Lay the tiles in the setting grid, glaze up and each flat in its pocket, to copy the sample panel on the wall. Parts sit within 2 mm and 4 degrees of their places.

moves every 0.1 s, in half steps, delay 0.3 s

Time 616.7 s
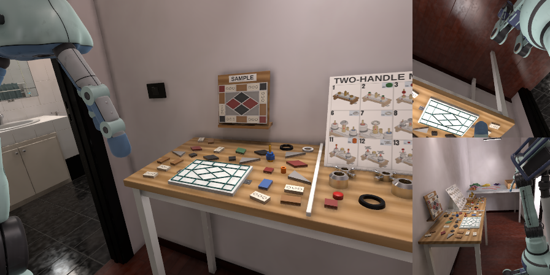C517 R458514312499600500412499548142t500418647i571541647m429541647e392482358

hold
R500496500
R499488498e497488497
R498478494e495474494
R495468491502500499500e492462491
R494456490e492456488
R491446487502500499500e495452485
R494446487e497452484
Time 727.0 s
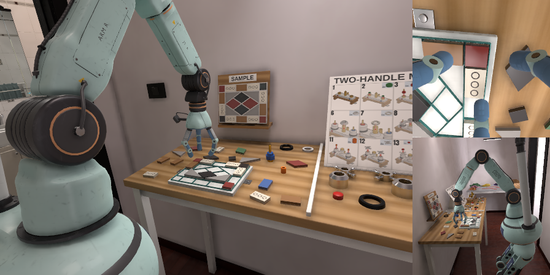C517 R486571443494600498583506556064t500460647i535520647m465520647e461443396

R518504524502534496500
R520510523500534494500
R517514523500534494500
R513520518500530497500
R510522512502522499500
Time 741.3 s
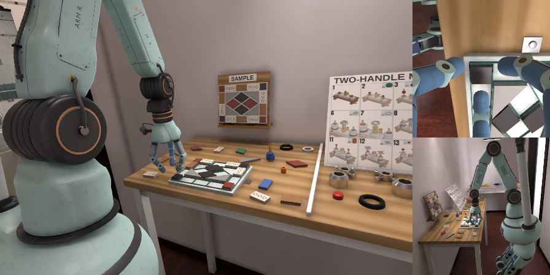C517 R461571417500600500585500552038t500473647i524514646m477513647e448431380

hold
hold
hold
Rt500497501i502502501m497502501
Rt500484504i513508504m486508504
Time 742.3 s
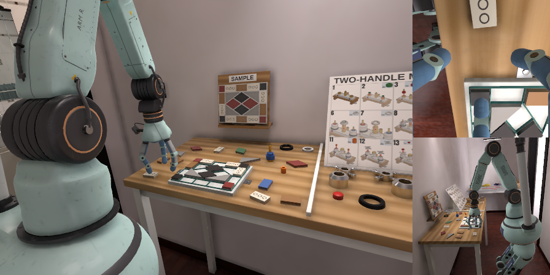C517 R455572421499600500585500552084t500450651i543525651m457525652e446432383

hold
hold
Rt500500499
R498500501t500513500i490494500m510494500
R497500503
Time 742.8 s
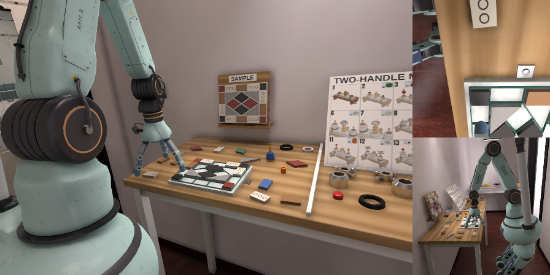C517 R455572421499600500585500552142t500417647i571541647m429541647e446432383

R495500504t500511500i491494500m509495500
R494500502t500507499i491495499m508495499
R493500504t500506500i491495500m509495500
R493500504t500505500i490495500m509495500
R493500504t500506500i490494500m509495500
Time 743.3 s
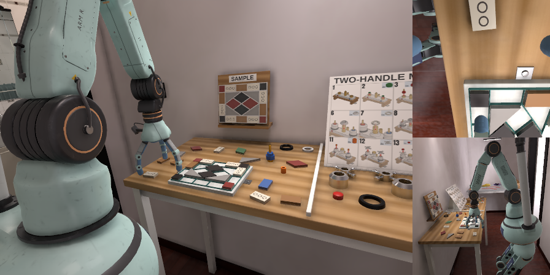C517 R454572422499600500585500552123t500431647i560534647m440535647e445432383

R491500505500498500500t500507500i490494500m509495500
R490500506t500508500i490494500m509495500
R491500508500498500500t500508500i490494497m510494499
R492500507500498500500t500508500i490494494m510494496
R490500506500498500500t500508500i490494490m510494492
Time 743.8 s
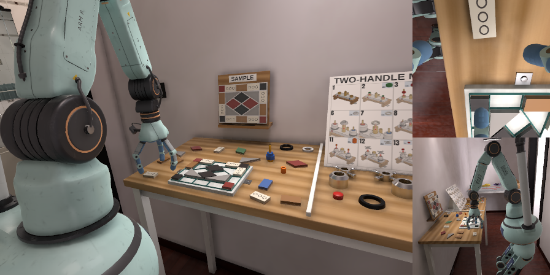C517 R452572423500600500585500553094t500441647i545526647m454527647e445432383

R488502508500498500500t500508500i494497493m511494487
R488502508500496500500t500512494i496498494m504498494
R490502506t500512491i497498495m503498494
R487504506500498500500t500511489m501499497
R487506506500498500500t500508495i498499499m503498498
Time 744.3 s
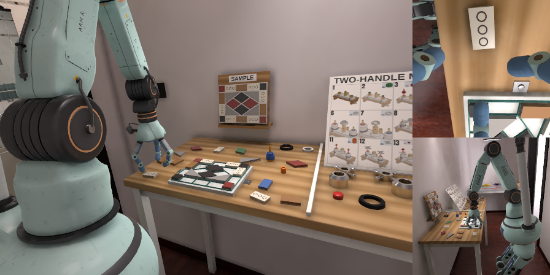C517 R449572425500600500584500554062t500453647i531518637m470517637e444432385

R488506508500496500500t500504501i495497498m506497497
R490506506t500499500i500500499m500500499
R490506506500498500500t500500496i501501500m499501499
R491508505500498500500t500500496i502501500
R494508505
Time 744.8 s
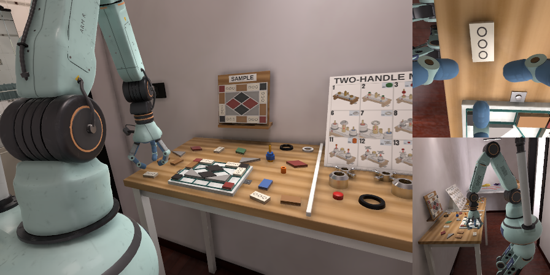C517 R446573427500600500582500557045t500468638i526515633m475515632e443433387

R494508505500498500500
R493508504t500501499
R494508502500498500500
R497508503
R498510501500498500500
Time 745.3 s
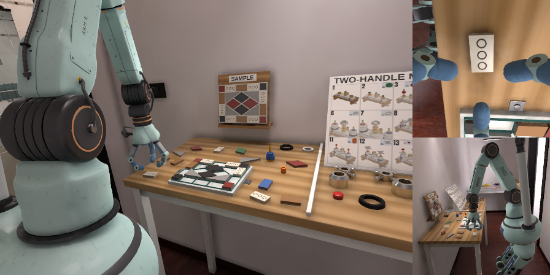C517 R444575428500600500581500558048t500467634i527516633m472516632e442435390

R498510501
R498508501500498500500
R498506501
R498506501
R500506500
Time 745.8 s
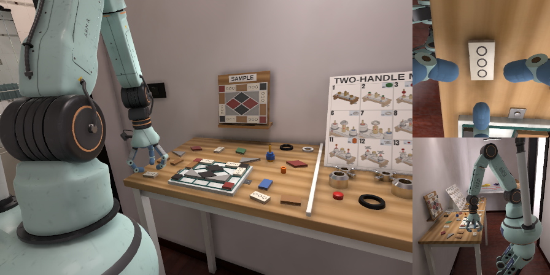C517 R443578428500600499580500559048t500468633i527516633m472516632e442436392

R500504500
R500504500
hold
R500502500
hold
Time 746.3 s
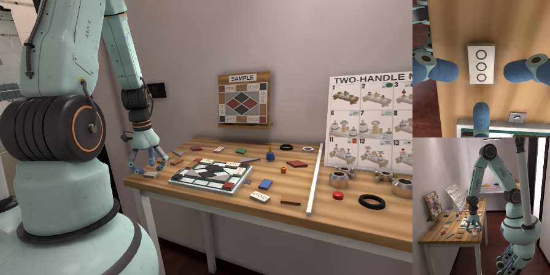C517 R443579429500600500580500560048t500468633i527516633m472516632e442437394

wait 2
R500510500501498502500t500504500i496498500m504497501
R500520500501496502500
R500522500i496498500m504498500
R500516500t500506500i496498500m505497500
R500508500t500506500i496497500m505497500
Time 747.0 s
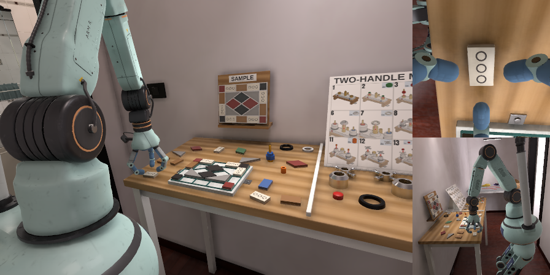C517 R443580429500600500580500560046t500469633i527515633m473516632e442438395

Ri496497500
Rt500503500i496497500m505497500
Rt500498500i499500500m505497500
Rm505497500
Rt500501498i497498498m502499498
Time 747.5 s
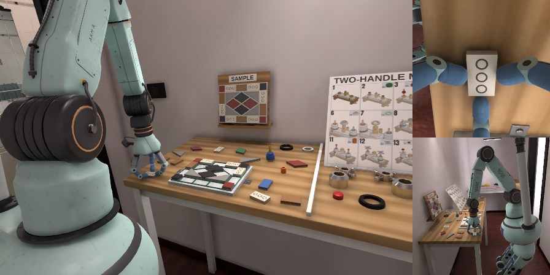C517 R443584429500600500579500561031t500477633i521512633m480511633e443440398

Rt500505498i493496497m504498497
Rt500506497i492495496m505497496
hold
hold
R509474495t500505498i494495497m503499498
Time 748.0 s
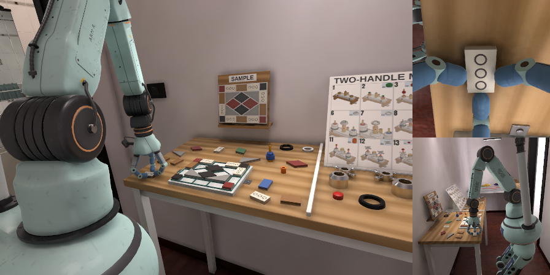C517 R443584429500600500579500561026t500476632i519512632m485508632e443440398

R521450487500502500500t500504498i496495497m502499499
R547446472500504500500
R574458457500506500500t500505498i495495497m502499499
R590476449499506498500i495494496m503499498
R596492443499506498500t500506497i494494496m503498498
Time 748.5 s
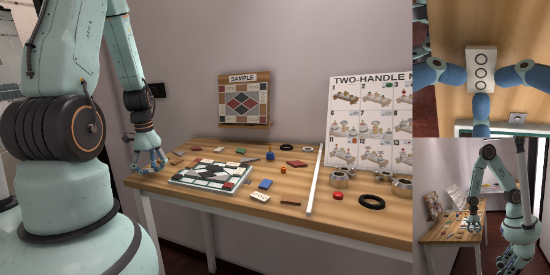C517 R445578428500600500579500561025t500477633i518512633m486508631e443436393

R596504443499506498500
R592510447499506498500
R568518460497506497500
R544524475i494493495
R522518486
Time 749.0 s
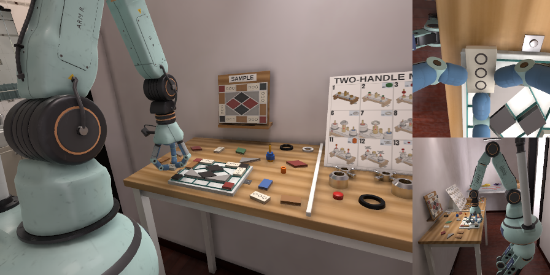C517 R467573414499600501583501556025t500477633i518512633m486508631e450432381

hold
hold
R500500500
hold
R500504500502502499500
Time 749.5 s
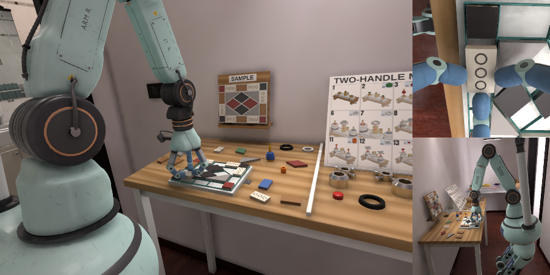C517 R478577408500600500584500554025t500477633i518512633m486508631e457434382

R498506501502504499500
R498508501
R500508500
R500510500
R500510500
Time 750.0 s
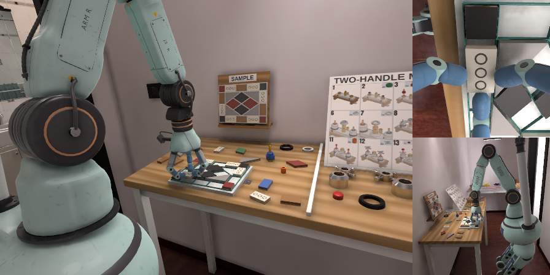C517 R478577408500600500585499553025t500477633i518512633m486508631e457434383

hold
R500502500
Rt500506496i494492495m503499499
hold
Rt500505497i496494496m502499499
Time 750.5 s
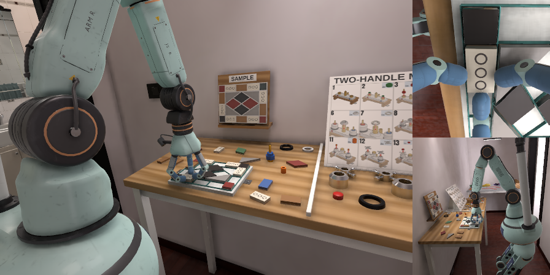C517 R478580408501600500585499553025t500477633i518512633m486508631e458436385

Rt500502499i498498499m501500500
Rt500499500i501501500m499501500
Rt500497500i503502500m497502500
Rt500494500i505503500m495503500
Rt500496500i504502500m492504501
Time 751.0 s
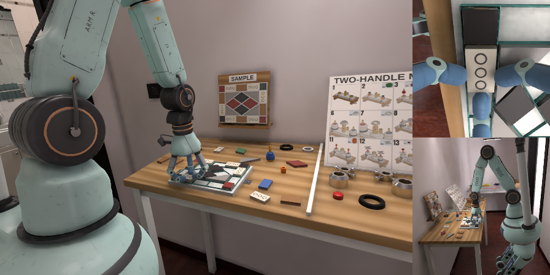C517 R478580408501600500585499553025t500477633i519512633m486508631e458436385

Rt500499500
Ri501500500
Ri500499500
Rm499501500
hold
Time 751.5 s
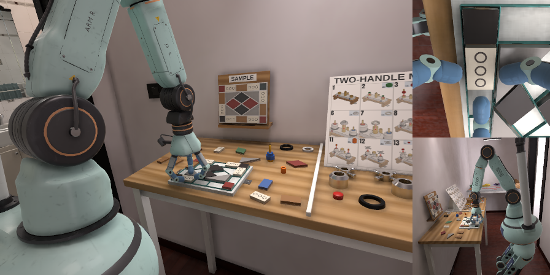C517 R478580408501600500585499553037t500472633i523514633m479512632e458436385

hold
R496482511t500495500i505503500m495503501
R494464526
R486464554500502500500i504502500m496502500
R481476579
R479488592500504503500
R479496595
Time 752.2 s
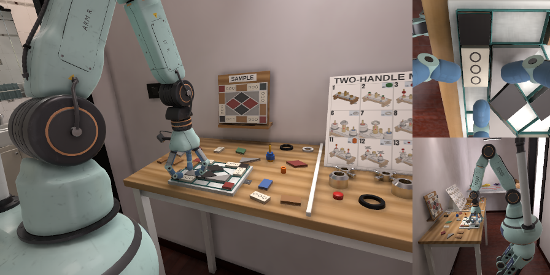C517 R477576411501600500585499553045t500469633i526515633m474515633e456434383

R477500596501502502500
R476500597501504502500
R476500595
R477502596501502502500
R479502595500502500500
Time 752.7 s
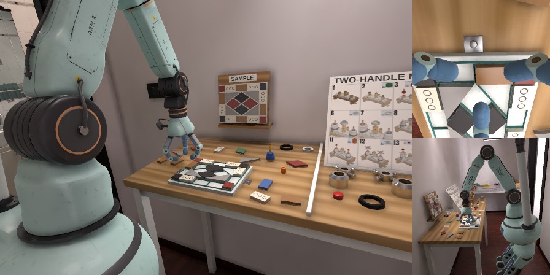C517 R472573435500600500586500550048t500468633i528516633m472516633e453437391

R477504593500504500500
R479512589503504500500
R481520579
R488528553501502502500
R492532531
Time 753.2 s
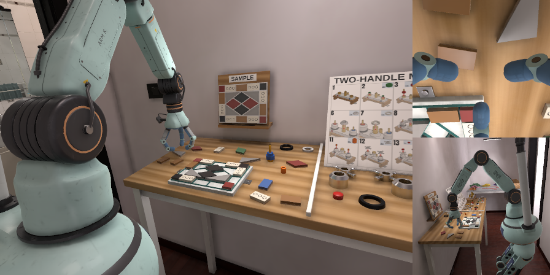C517 R466573461500600499588500547048t500468633i528516633m472516633e451446405

R498520510
hold
hold
R500500500
R501502502t500505500i496498500m504498500
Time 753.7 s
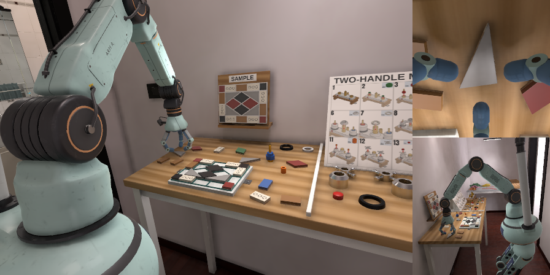C517 R463579474500600499589501546048t500468633i528516633m472516633e451455414

R501512502502500499500
R500520500502498499500i495497500m504498500
R500520500t500507499i495497499m504497500
R500516500i495497500m504497500
R500508500i495497500m504497500
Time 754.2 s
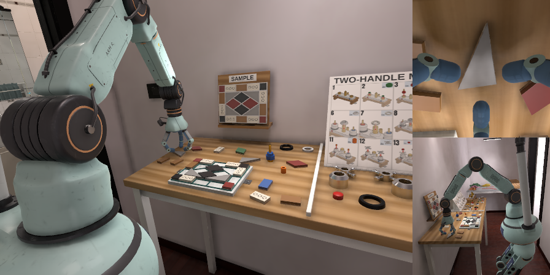C517 R463580474500600500589500546042t500471633i525515633m475515633e451455415

R500502500t500503500i496497500m504498500
Rt500497500i498499500m504498500
Ri500500499m504498500
Rt500500499i497498498m502499499
Rt500504498i495497496m504498497
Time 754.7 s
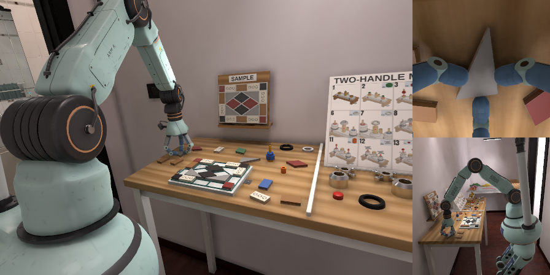C517 R463584474500600500588500547029t500478633i519511633m480511633e451457416

Ri495497497
Rt500505498i493496497m504498497
Ri493495496m505497497
Rt500506498
R502496499
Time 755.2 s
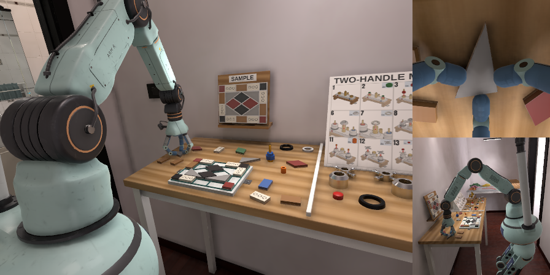C517 R463584474500600500588500547028t500476632i518511632m483510632e451457416

R506476495
R514454485500502500500
R533450461500504500500
R553458439500504500500
R564474427499504498500
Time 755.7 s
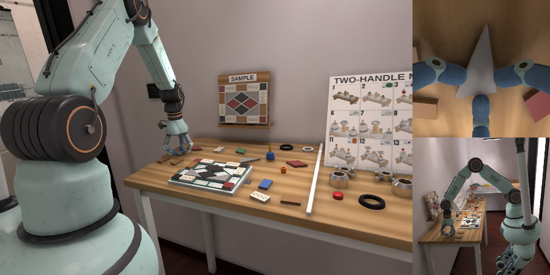C517 R463582473500600500588500547027t500476633i518511633m483510632e451456415

R567490421499506498500
R571498417497506500500
R570500419498506501500
R571500417500504500500
R571500417499504498500
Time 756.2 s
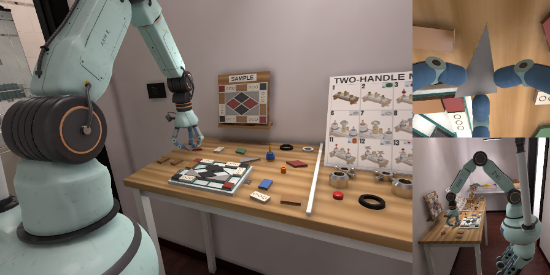C517 R477573457500600501590499543027t500476633i518511633m482510632e456446402

R571500420499506498500
R571502420499506498500
R570504422499504498500
R562510428499504498500
R545518445
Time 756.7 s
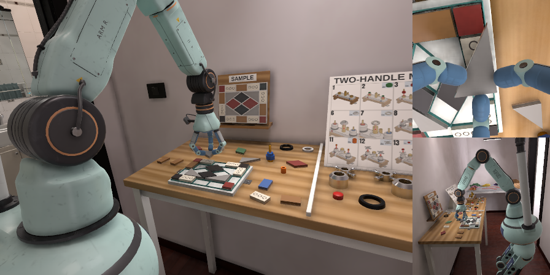C517 R496572435500600501592500538027t500476633i518511633m483510632e464442392

R529524467497502500500
R514516485t500506496i494494496m505498498
R505506496499502498500
hold
hold
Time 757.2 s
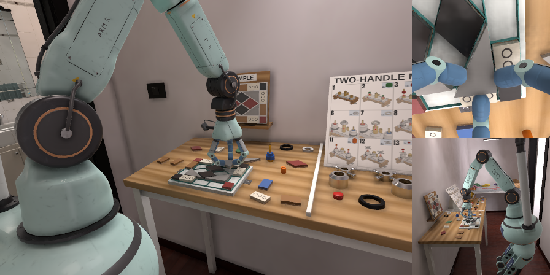C517 R510576418499600501593500536027t500476633i518511633m482510632e472443387

R500502500499498498500
R500506497
R499508498500498500500
R500508500
R500508500
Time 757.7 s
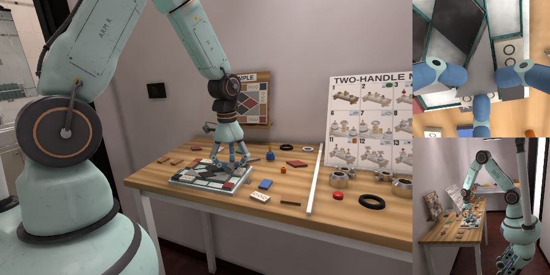C517 R511577418500600500594500535027t500476632i518512633m483510633e472443388

R500510500
hold
R500502500
hold
hold
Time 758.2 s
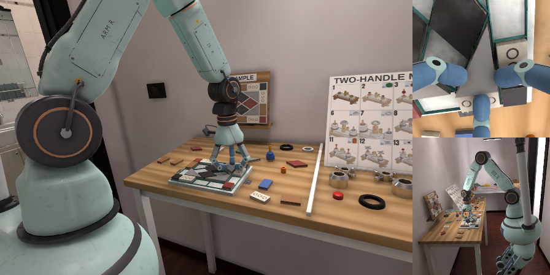C517 R511580418500600500593500536027t500476632i518512633m483510633e473444389

Rt500503499i497496498m503499499
Rt500501500i499500500m501500500
Rt500498500i502501500m498501500
Rt500495500i504502500m496502500
Rt500494500i507503500m493504500
Rt500497500i505502500m494503500
hold
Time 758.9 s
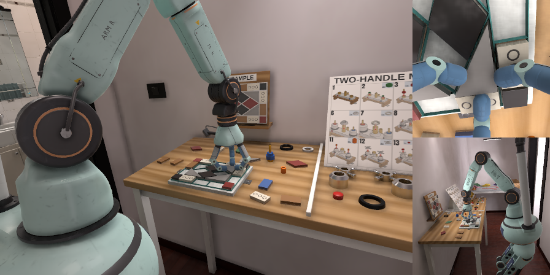C517 R511580418500600500593500536028t500476633i518512633m483511633e473444389

hold
hold
hold
R508482512500510500500t500496500i504502500m496502500
R515466524500520500500
R524470537501528502500t500497500
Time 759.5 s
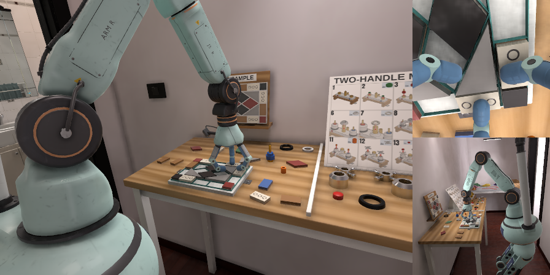C517 R511580418500600500593500536040t500471633i524514633m476514633e473444389

R532484546501532502500
R534494552500536500500
R534500552500536500500
R534506552500534500500
R532512549501534502500
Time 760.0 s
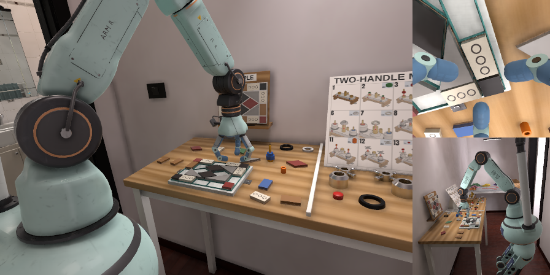C517 R516574425500600500599500517048t500468633i528516633m472516633e473445390

R524522537503530500500
R518530527502524499500
R509520513502512499500
hold
hold
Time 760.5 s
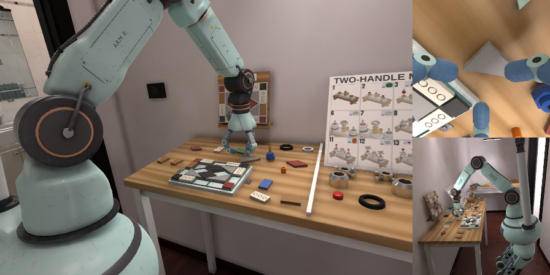C517 R524577438499600500599501485049t500468633i528516633m472516633e479453397

R499512498t500505500i496497500m505497500
R498522501
R498522501499498498500
R500516500t500507500i495497500m505497500
R500508500500500500500i495497500m505497500
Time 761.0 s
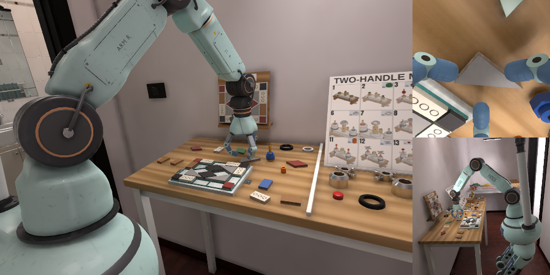C517 R525580440500600500598500480047t500469633i527516633m473516633e481456398

Rt500505500i495497500
Rt500503500i495497500m505497500
Rt500502500i495497500m505497500
Rt500499499i498499498m502499499
Rt500501497i495498496m504498496
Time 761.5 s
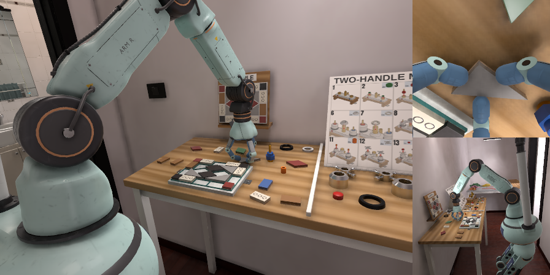C517 R525584440500600500598500480029t500478633i520511633m480511633e482458400

Rt500503497i492497495m507497495
R500502500
Ri493497496
hold
R499496498
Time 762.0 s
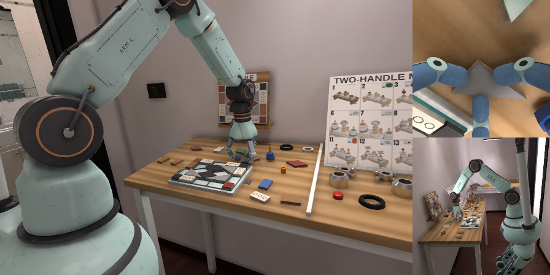C517 R525584440500600500598500480028t500478632i519510633m481510632e482458400

R490474498500502500500
R478452495500504500500
R446450489500506500500
R416458482500508500500
R398476480500508500500
